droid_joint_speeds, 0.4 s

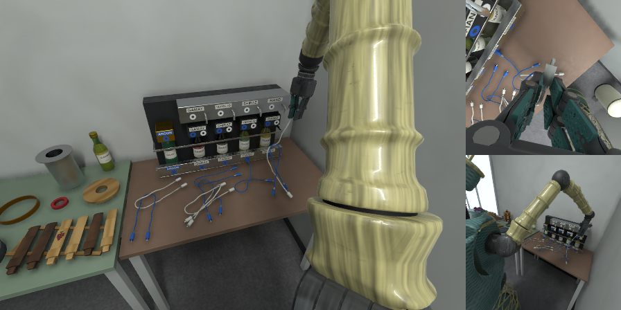R joints 152 28 -47 86 9 -62 34, 541 -803 362, 0 12 -99, -100 3 0, 14. Torso joints 639. Base. Head -42 37. Camera 115 -59 761, 59 -53 -60, -67 -74 0

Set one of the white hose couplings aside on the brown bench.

[0.18, 0.13, 0.18, -0.37, -0.51, -0.58, -1.03, 1.00, 0.000, 0.000, 0.000, 0.000, 0.00, 0.00]
